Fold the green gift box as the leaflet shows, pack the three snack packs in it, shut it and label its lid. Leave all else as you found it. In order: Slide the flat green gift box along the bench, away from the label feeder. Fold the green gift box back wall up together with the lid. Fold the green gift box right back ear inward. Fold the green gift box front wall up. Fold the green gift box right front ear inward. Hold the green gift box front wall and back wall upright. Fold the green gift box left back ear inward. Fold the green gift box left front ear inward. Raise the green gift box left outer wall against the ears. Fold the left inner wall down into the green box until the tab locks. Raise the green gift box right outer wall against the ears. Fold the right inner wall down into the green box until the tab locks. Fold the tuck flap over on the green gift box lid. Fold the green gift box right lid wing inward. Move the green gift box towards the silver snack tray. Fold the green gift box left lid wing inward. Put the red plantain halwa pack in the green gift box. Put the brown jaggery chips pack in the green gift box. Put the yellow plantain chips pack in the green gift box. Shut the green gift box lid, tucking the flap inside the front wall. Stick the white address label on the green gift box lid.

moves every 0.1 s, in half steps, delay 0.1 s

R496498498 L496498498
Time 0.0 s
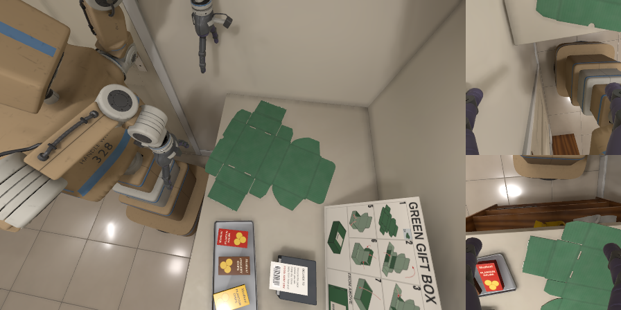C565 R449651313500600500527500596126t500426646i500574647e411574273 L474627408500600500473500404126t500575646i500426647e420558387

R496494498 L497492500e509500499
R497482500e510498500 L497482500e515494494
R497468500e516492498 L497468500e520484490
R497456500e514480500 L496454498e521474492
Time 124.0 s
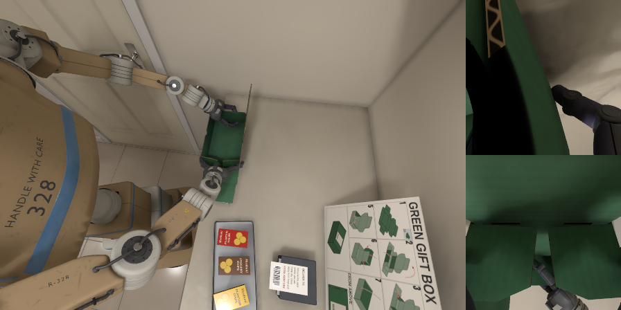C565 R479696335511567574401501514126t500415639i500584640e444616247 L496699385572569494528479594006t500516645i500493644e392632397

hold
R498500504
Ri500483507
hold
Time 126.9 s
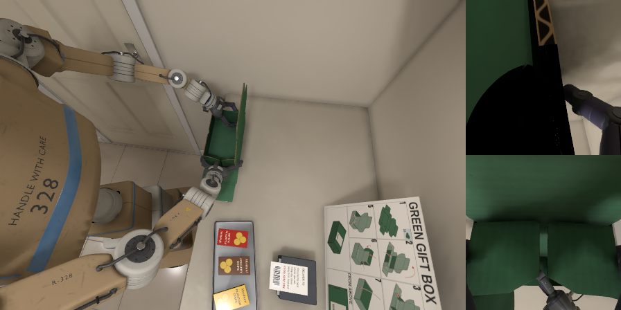C565 R479696336510567573401500514126t500419642i500581642e445615246 L495698386566574492521492598033t500526646i500477646e393631398

Rt500505502i500492503 Li500499500
Rt500504502i500494503
Rt500503502i500496502 L497494500500500503500
Rt500504502i500494503 L493478505494494512500
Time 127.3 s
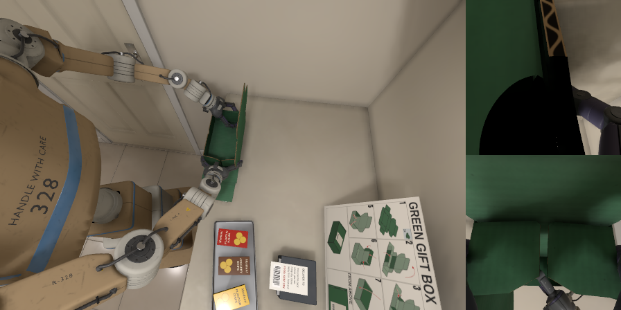C565 R479696336511567573401500514126t500420642i500581642e445615246 L495698386566574492521492598033t500525646i500475646e393631398

Rt500503502i500494503 L485460510489488523500t500503500i500497500
Ri500496502 L479446508493490527500
Rt500502501i500497501 L475440506499496526500
R492496499500502500500 L482460503502500516500
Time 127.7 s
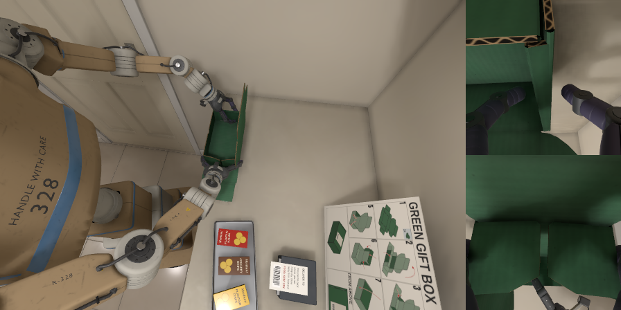C565 R479696336511567573401500514126t500419643i500581643e445615246 L492690388555583492515500599038t500528646i500473646e396627400

R487496499500506500500t500501500i500498501 L491482501
R484496499500508500500
R486496498502506499500
R490496497
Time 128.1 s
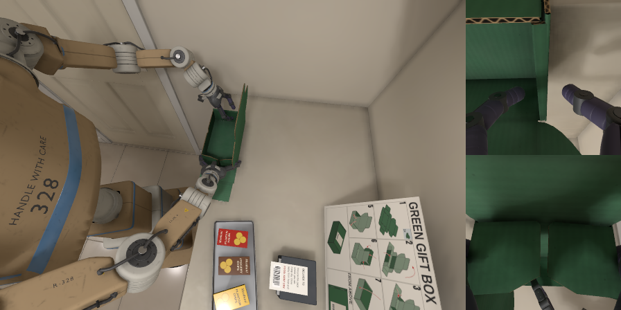C565 R477696336513567573402500518126t500419642i500582642e445616245 L490687389551586492515500599039t500528646i500472646e399625401

Ri500498501
Rt500500501
hold
Rt500501500 L497490495
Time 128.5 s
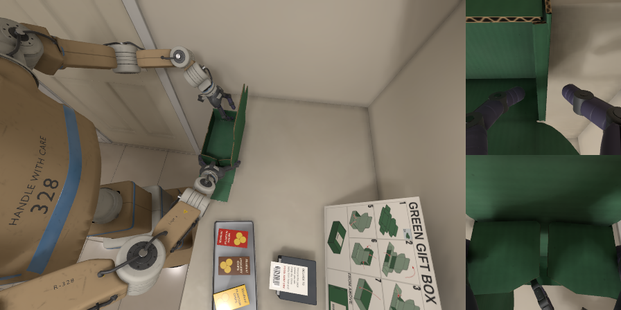C565 R477696336514567573402500518126t500418642i500582642e445616243 L490687388551586492516500599039t500528646i500472646e399625401

Rt500501500 L493456490502504506500
L492424481506508513500
L494434450505508514500
L498470418503504510500
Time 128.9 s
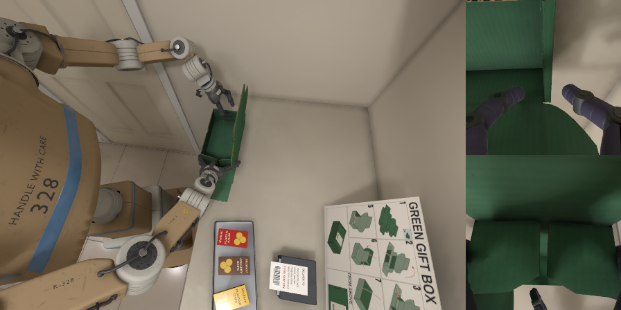C565 R477696336514567573402500518126t500418642i500582642e445616243 L489677386547588493519498598039t500528646i500472646e402622402

L501518416503500508500
L502556434
L501584463500500503500
L498592484
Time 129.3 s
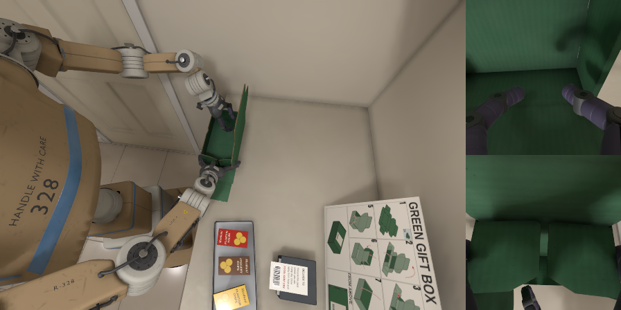C565 R477696336514567573402500518126t500418642i500582642e445616244 L490684371542591493520498598039t500528646i500472646e408623394

L499558498
L497518500
hold
hold
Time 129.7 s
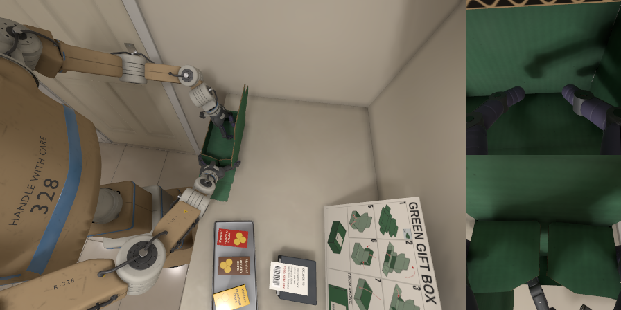C565 R477696336514567573402500518126t500418642i500582642e445616244 L490695370541591493520499598039t500528646i500472646e407627391

hold
R498494497
Re509504496 L498494497e505514497
Re517508490 Le506522498
Re520514486 Le508528501
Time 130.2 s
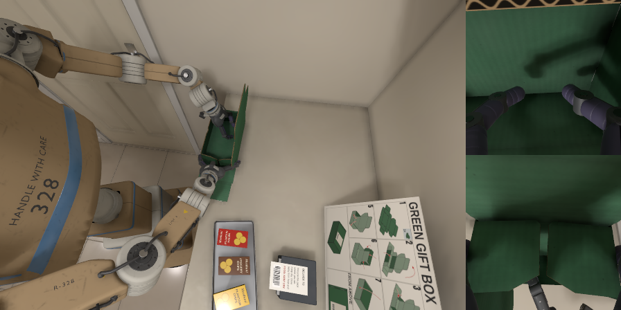C565 R477696336514567573402500518126t500418642i500581642e446616243 L490695370542591493520499598039t500528646i500472646e407628391

Re518514487 Le511524502
Re516516488 Le511524502
R499496498e514512492 L499496498e513520501
R499498498e509510496 L499498498e512516499
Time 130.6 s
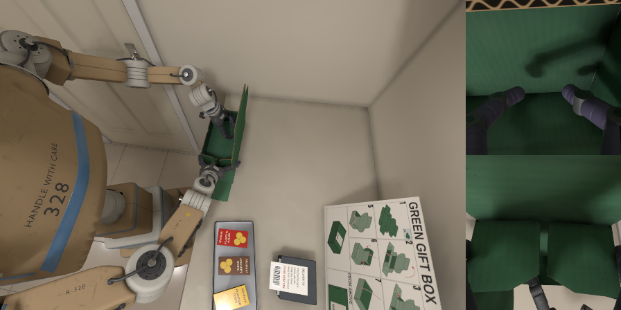C565 R477696336514567573402500519126t500418642i500581642e450619239 L490694370542591493520499598039t500528646i500472646e408634392

Re504506499 Le509508499
R496498498500500500500
hold
hold
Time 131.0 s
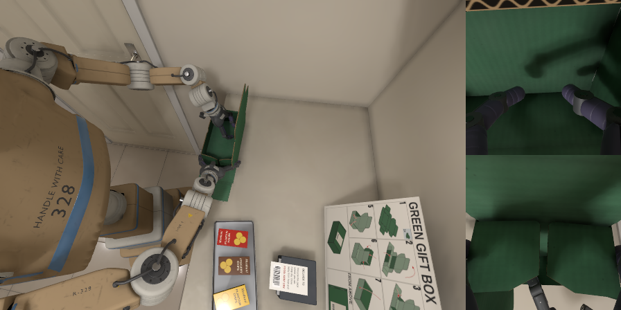C565 R477696336514567573402500519126t500418642i500581642e452621238 L490694370542591493520499598039t500528646i500472646e409636392

hold
R498496497 L498498497
R499496491 L500498493 B500501501
R501496487500502500500 L501496487 B500503502
R503498483 L503496483500502500500 B500505503
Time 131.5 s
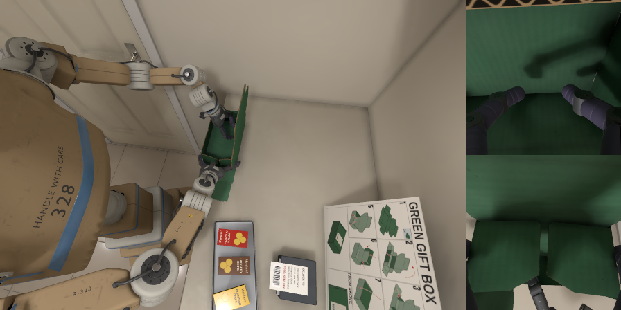C565 R477696336514567573402500518126t500418642i500581642e452621238 L490695370542591493519499598039t500528646i500472646e409636392

R503498480 L503496480 B500507503
R504498475500502500500 L504496475500502500500 B499509504
R505496469 L508496470502502499500 B499510505
R506496467500502500500 L510496466502502499500 B500511506
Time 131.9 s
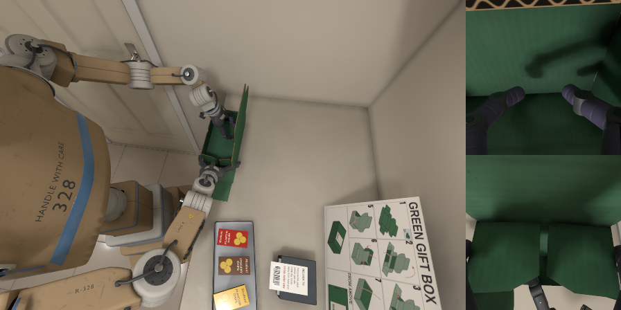C565 R477696336514567573402500519126t500418642i500581642e453620238 L490695370541591493520499598039t500528646i500472646e409636393

R508498463500504500500 L512496462500502500500 B500512507
R509498461 L511498457500504500500 B499514507
R509498457500502500500 L510498456500504500500 B499515508
R509496457500502500500 L512496455 B499515508
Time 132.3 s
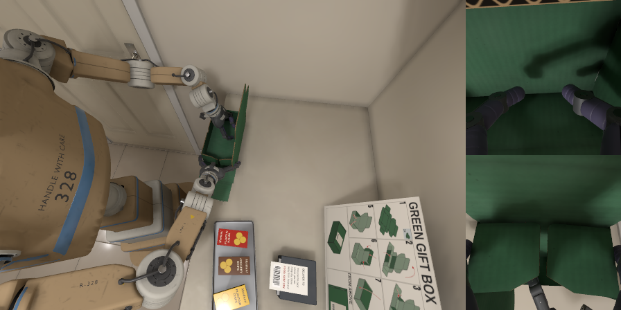C565 R477696336514567573402500519126t500418642i500581643e455620237 L490695369542591493520498598039t500528646i500472646e409636394

R509496454500504500500 L514496454500504500500 B499516508
R511496453500504500500 L514496451 B499517508
R511498450500504500500 L514496451499504498500 B500517509
R511498453 L514496451499504498500 B500516509
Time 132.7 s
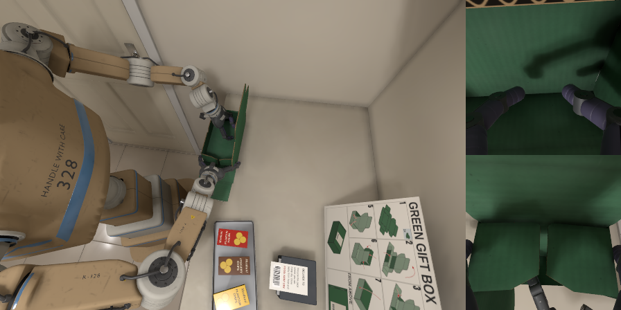C565 R477696335514567573402500519126t500419642i500581643e455619237 L490695369541591493520499598039t500528646i500472646e409635396

R511498450500504500500 L516496450500504500500 B499517509
R511498453 L514496451500504500500 B499517509
R508498455500504500500 L512496455502504499500 B499516508
R507498458e501492470 L511496457 B499515508
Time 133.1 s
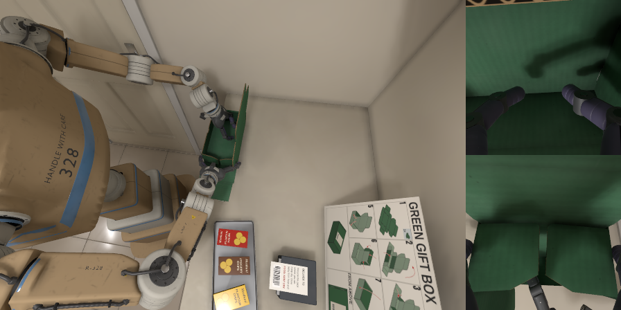C565 R477696335514567573402500519126t500419642i500580643e456619237 L490695369541591493520499598039t500528646i500472646e409633397

R508498460500504500500e500490473 L511496457500502500500 B499514508
R509496464 L509496461500504500500 B500513507
R507498465500502500500i500501500 L509496464 B500513506
R505498469502502499500 L507496468499502498500 B500511506
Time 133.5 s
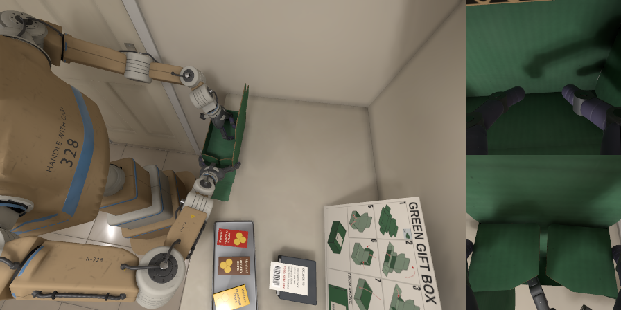C565 R477696335515567573402500519126t500419642i500580643e456617238 L490695369541591493520498598039t500528646i500472646e409631398

R503498473t500499500 L506496474499502498500 B499510505
R504498478500502500500 L505496477 B499508504
R502496482 L504496482500502500500 B500507503
R500496490 L501498487 B500504503
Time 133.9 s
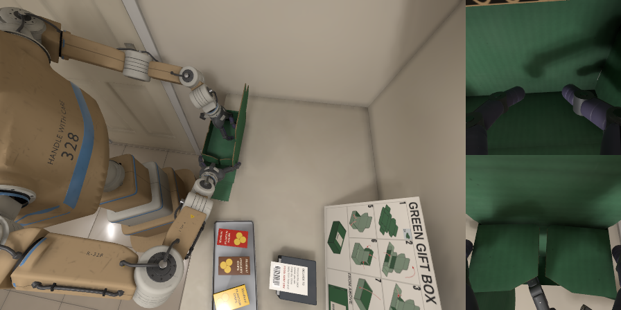C565 R477696335515567573402500520126t500418642i500581643e455616239 L490694369542591493520499598039t500528646i500472646e408630399

R498498501 L498498501 B500500500
hold
hold
L496496501
